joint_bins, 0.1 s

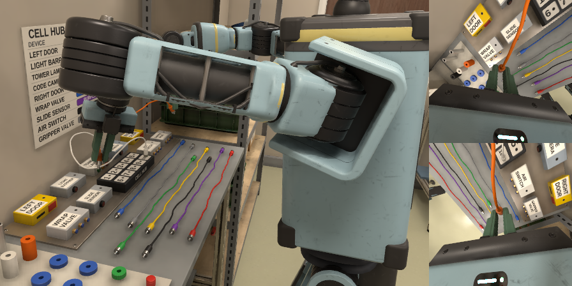R joints 102 33 -100 70 101 -87 -48, 544 -240 191, -7 5 -100, 99 -10 -8, 12. L joints 111 40 -110 106 83 -76 25, 477 212 188, 22 10 -97, -63 -74 -22, 12. Torso joints 520. Base. Camera -64 846 546, 35 -86 -36, -91 -40 6

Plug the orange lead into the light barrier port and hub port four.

122 124 135 113 137 130 124 1 123 130 132 125 118 141 140 1 128 128 128 128
